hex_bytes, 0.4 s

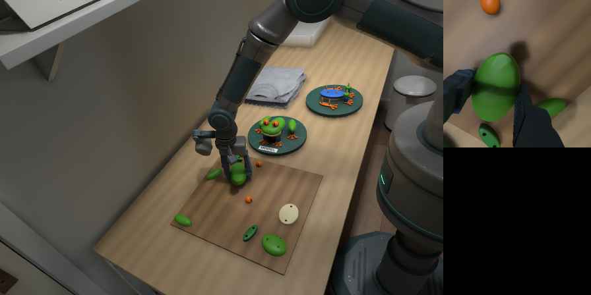R -104 705 657, -9 100 1, -99 -9 6, 57. Base. Camera 748, -12 66 74, 98 18 0

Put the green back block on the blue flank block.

5FA60E4697FF82D5BC6BA800800800
